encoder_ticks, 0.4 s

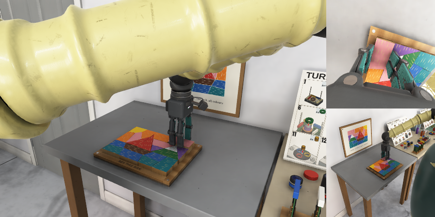R joints 117 53 47 114 -83 -65 -34, 666 -291 49, 0 0 -100, -100 4 0, 44. Torso joints 653. Base. Camera 0 -597 455, 81 45 -38, 48 -87 -1
3377,2653,2586,3351,1098,1308,1664,44,653,0,0,2048

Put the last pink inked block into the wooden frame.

3379,2653,2585,3351,1100,1307,1665,59,653,0,0,2048
